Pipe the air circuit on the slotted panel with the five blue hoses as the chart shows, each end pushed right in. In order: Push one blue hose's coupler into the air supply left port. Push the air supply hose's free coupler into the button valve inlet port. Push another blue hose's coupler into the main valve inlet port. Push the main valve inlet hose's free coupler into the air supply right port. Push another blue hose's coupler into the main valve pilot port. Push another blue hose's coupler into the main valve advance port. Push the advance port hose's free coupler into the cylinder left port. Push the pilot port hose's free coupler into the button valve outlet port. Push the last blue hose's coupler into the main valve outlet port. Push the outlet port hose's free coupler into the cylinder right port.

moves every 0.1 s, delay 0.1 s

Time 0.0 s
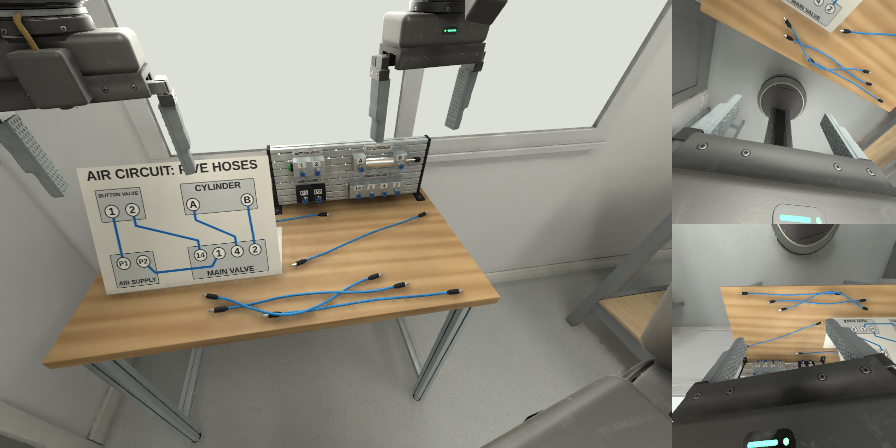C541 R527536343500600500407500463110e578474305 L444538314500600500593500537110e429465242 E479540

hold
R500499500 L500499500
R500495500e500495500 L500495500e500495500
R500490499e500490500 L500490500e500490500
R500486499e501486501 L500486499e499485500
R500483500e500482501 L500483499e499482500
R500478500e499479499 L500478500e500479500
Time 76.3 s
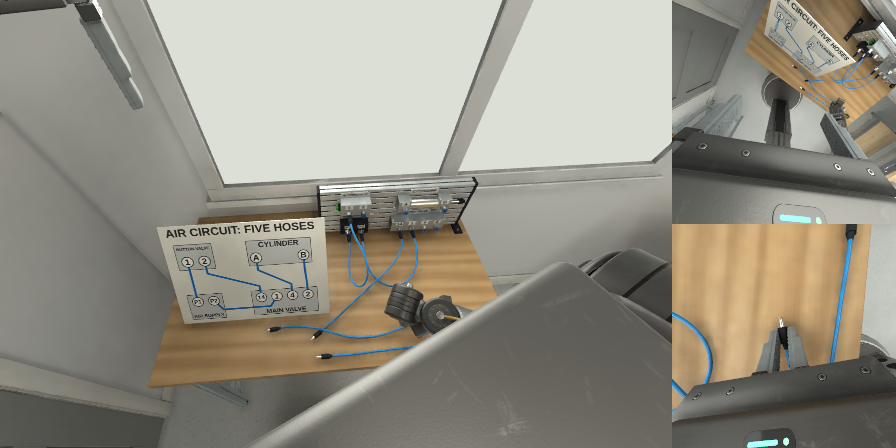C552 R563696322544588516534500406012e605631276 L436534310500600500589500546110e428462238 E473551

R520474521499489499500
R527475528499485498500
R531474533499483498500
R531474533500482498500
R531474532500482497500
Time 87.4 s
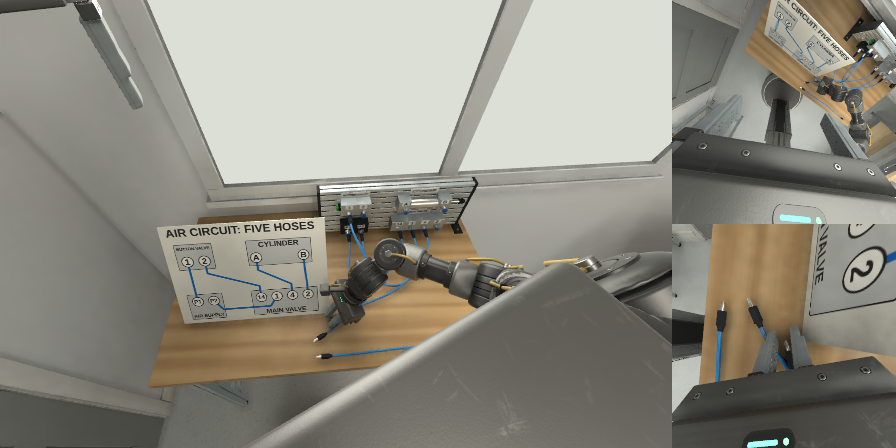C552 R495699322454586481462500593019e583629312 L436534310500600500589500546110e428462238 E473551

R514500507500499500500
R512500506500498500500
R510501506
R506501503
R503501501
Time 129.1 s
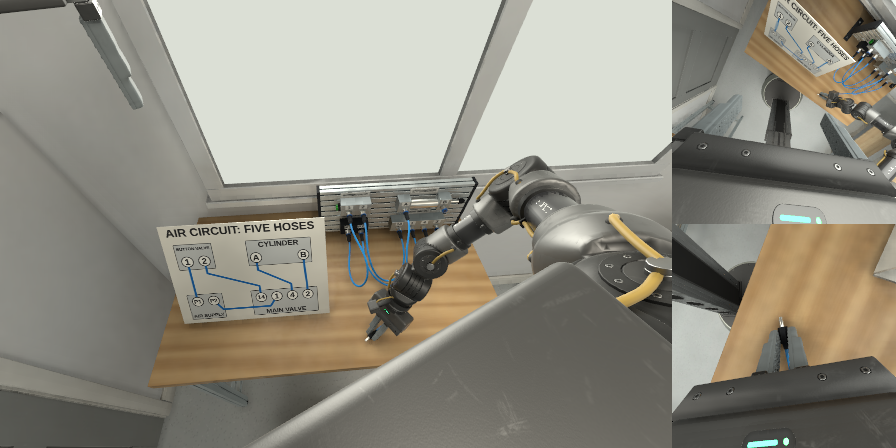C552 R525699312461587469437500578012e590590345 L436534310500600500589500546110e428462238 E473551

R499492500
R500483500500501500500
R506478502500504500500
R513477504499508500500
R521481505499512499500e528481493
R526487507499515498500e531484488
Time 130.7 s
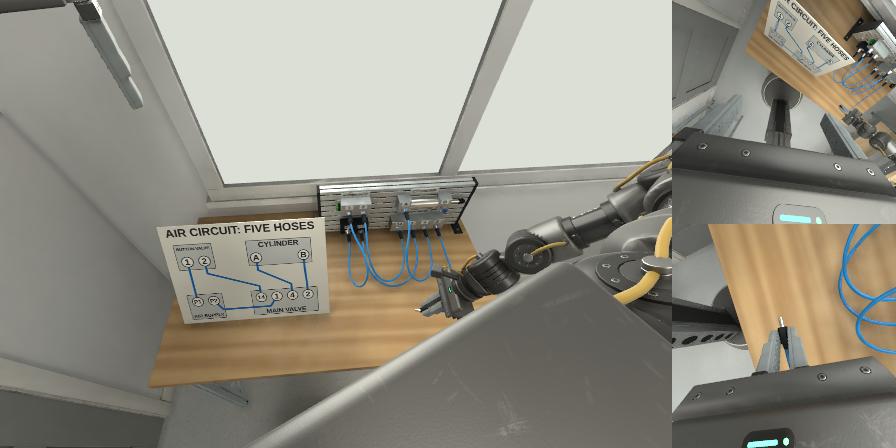C552 R560677322455589498506505600012e631566322 L436534310500600500589500546110e428462238 E473551

R528488510500518499500
R528488511500518499500
R526488512500518499500
R525488514500518498500
R522488517500518498500
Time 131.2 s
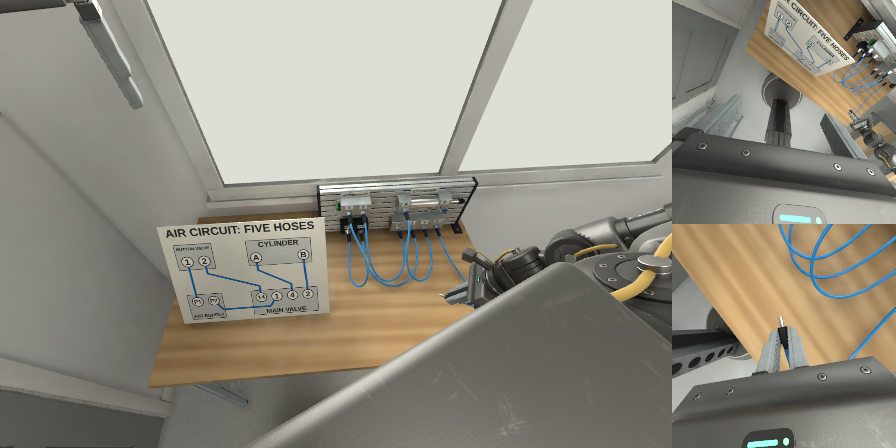C552 R576671328458590513540505592012e639556310 L436534310500600500589500546110e428462238 E473551

R520488520501518499500
R516488524502518500500
R513488528502518500500
R512488531501518499500
R510489532501518499500
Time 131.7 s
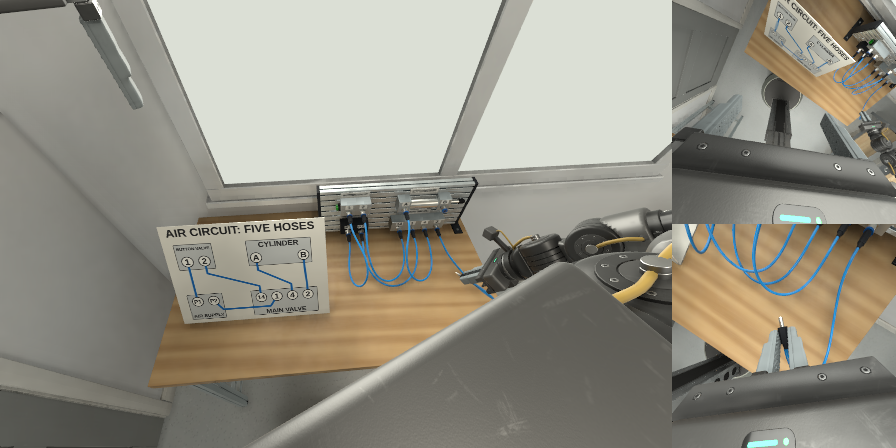C552 R586664340467590528569503573012e643550304 L436534310500600500589500546110e428462238 E473551

R508489534502518500500
R506490535503517500500
R505492536502518500500
R503493538502518500500
R501495538503518499500
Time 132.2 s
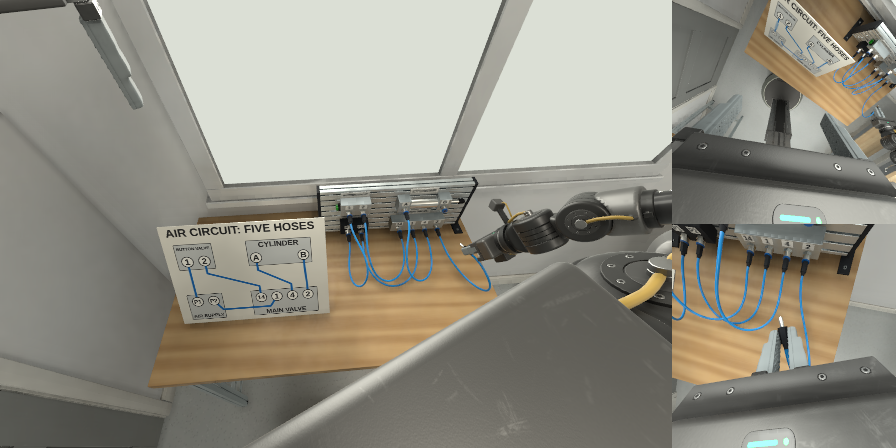C552 R590658359478589540589501545012e642551306 L436534310500600500589500546110e428462238 E473551

R498499539503518499500
R494503538502516500500
R492507537502514500500
R493510531502511500500
R494511524501507500500e483510522
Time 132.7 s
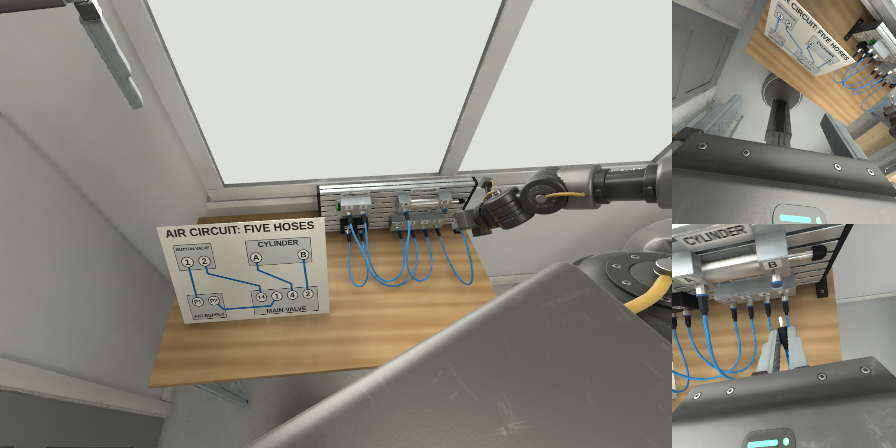C552 R589659380492587548599500515012e634558318 L436534310500600500589500546110e428462238 E473551

R496510516e487506516
R498506511501501500500e492505509
R500504504e497501504
R500501501e499501501
hold
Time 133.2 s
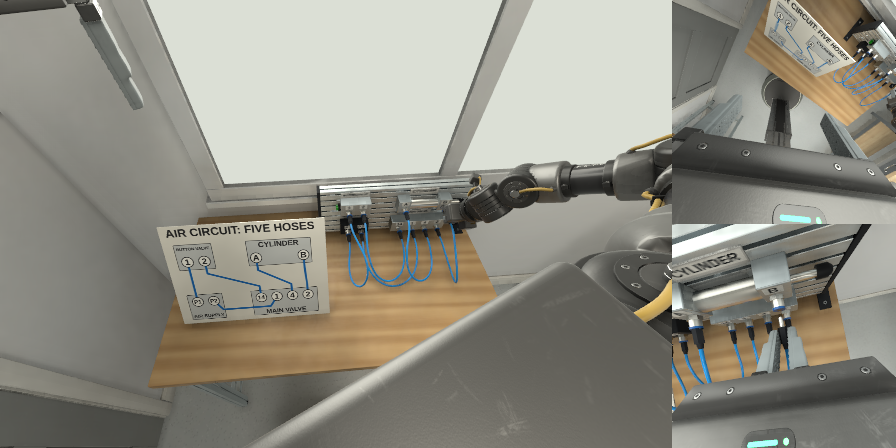C552 R587664388496587550600500509012e629561325 L436534310500600500589500546110e428462238 E473551

hold
hold
R500499502
R500499504
R499499505
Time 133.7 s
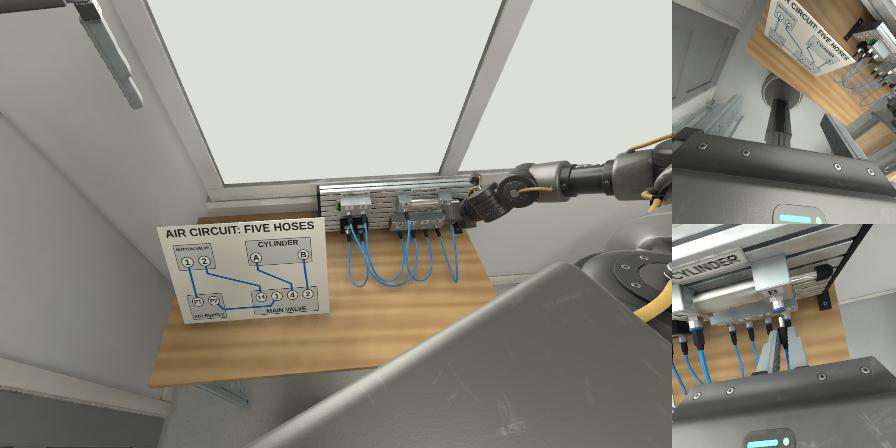C552 R587663389496587550600500509012e629561325 L436534310500600500589500546110e428462238 E473551

R499499505500500500508
R500500505
R500500505
R499500507
R499499509
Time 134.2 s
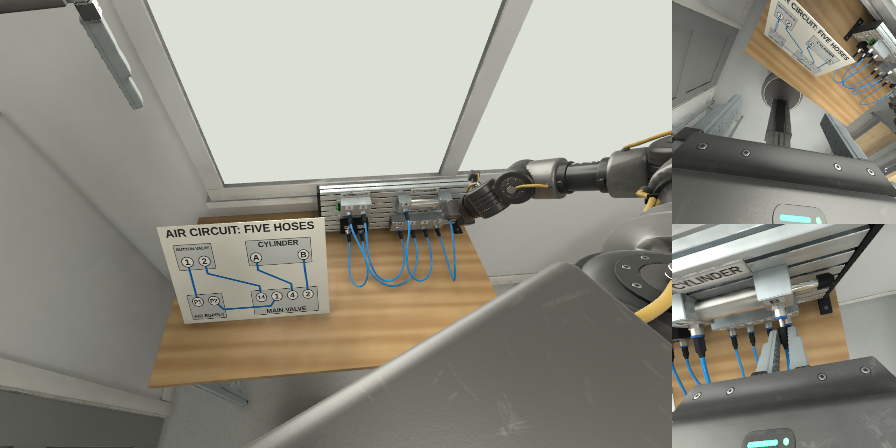C552 R587663392495587550600500509013e628562326 L436534310500600500589500546110e428462238 E473551

R499500511
R499500511
R499500510
R499500508
hold
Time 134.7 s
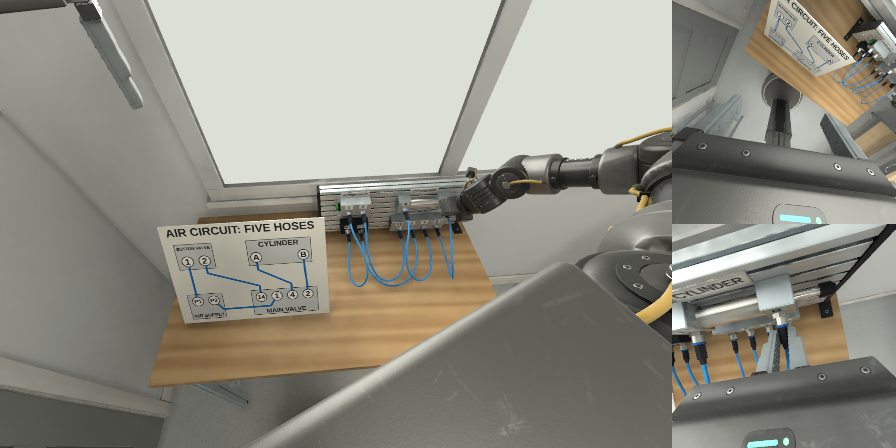C552 R586664395496587549600500509013e626562329 L436534311500600500589500546110e428462238 E473551

R500499506
R500499503
R500499499
R500499498
R500499497
hold
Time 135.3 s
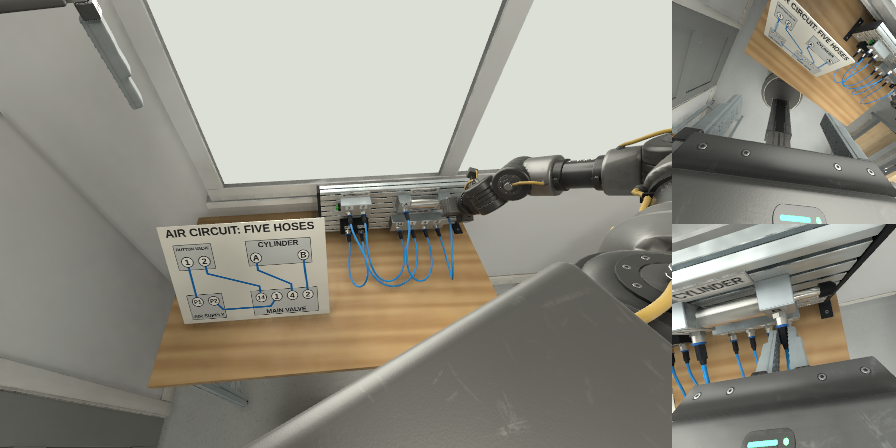C552 R586663394496587550600500509013e626562327 L436534310500600500589500546110e428462237 E473551

hold
hold
R499499498500500500515
R499499498500500500513
hold
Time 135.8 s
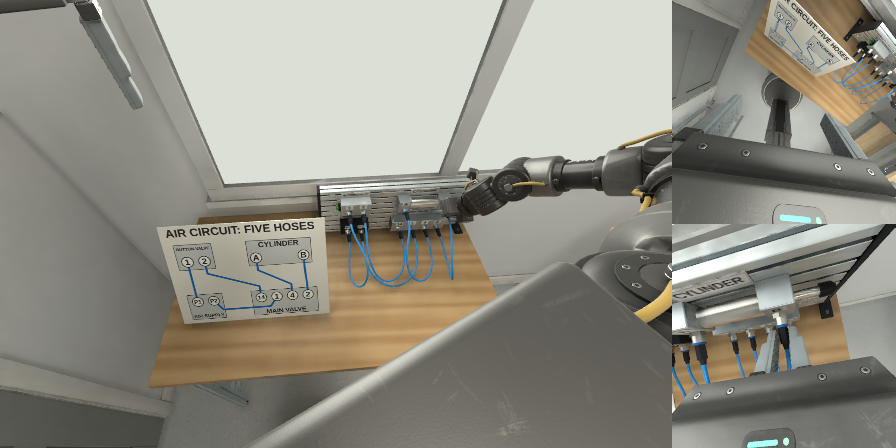C552 R586663394496587550600500509023e627562327 L436534310500600500589500546110e428462237 E473551

hold
R500499499
R500493497
R500484494
R500476489
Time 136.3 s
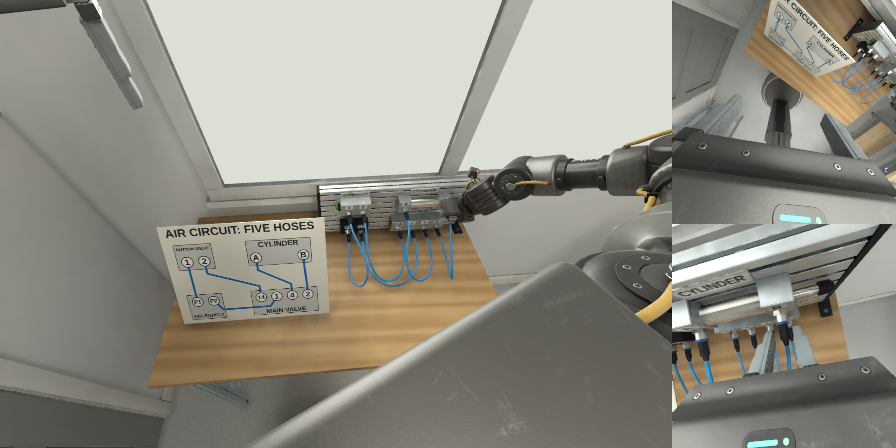C552 R586661393496587550600500509026e627561326 L436534310500600500589500546110e428462237 E473551

R499471484499500499524
R496469477
R493468471498500500500
R492469469
R492471469498500500500
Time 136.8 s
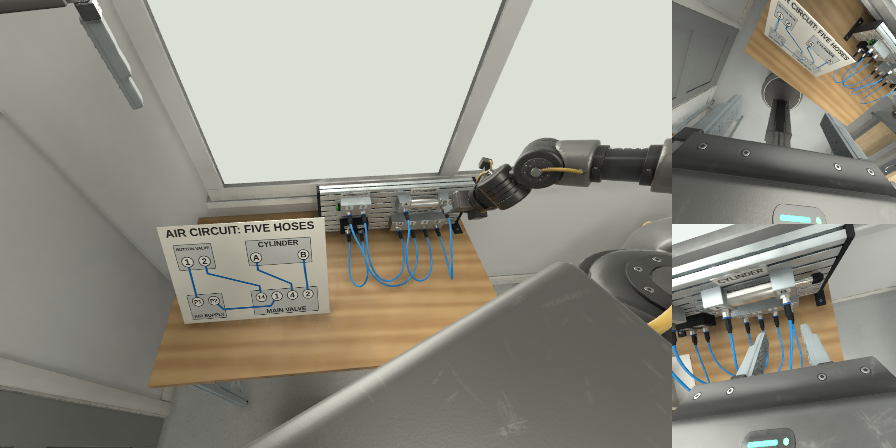C552 R584645381496587549600500509050e634555319 L436534310500600500589500546110e428462238 E473551

R493475472
R494479477
R495484483499500500500
R497489488
R498495494
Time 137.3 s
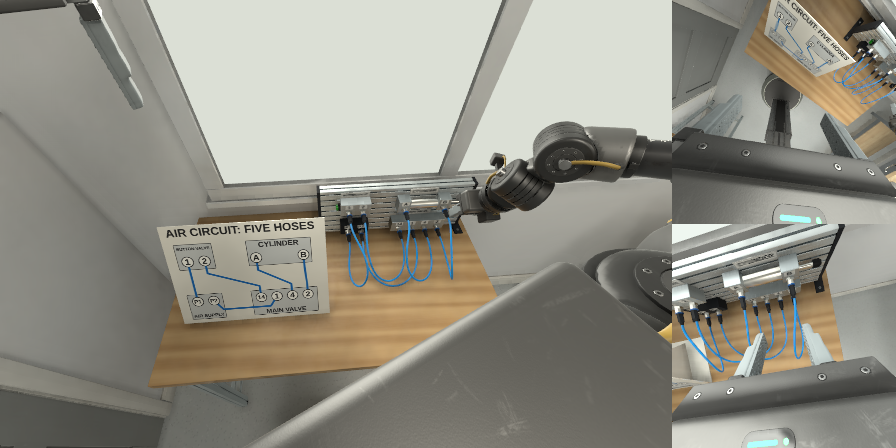C552 R581633368496588547600500509050e638552313 L436534310500600500589500546110e428462238 E473551

hold
R500500500
hold
hold
hold
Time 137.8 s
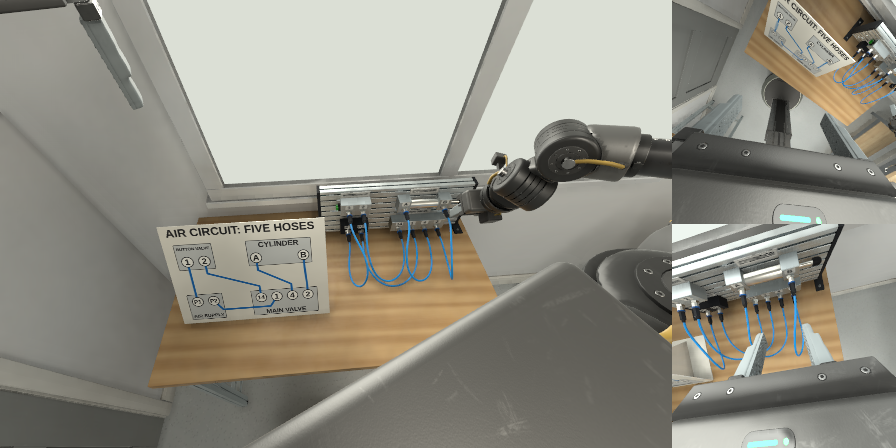C552 R581632367496588547600500509050e638551312 L436534310500600500589500546110e428462238 E473551

hold
hold
hold
hold
hold
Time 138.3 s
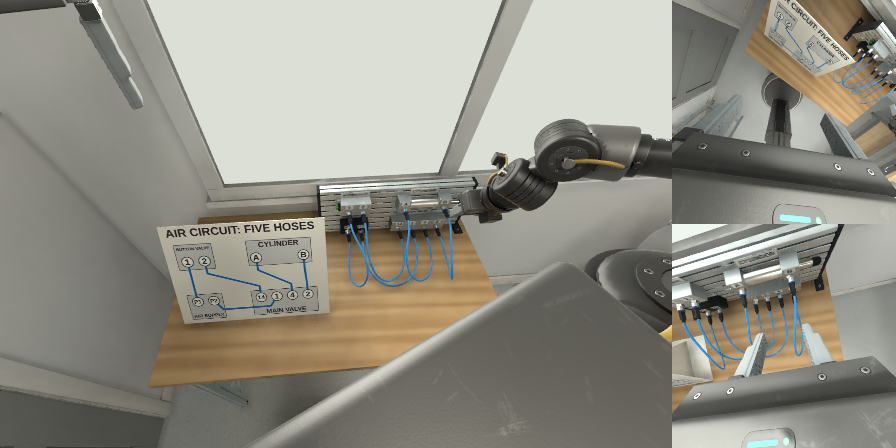C552 R581632367496588547600500509050e638551312 L436534310500600500589500546110e428462238 E473551

done
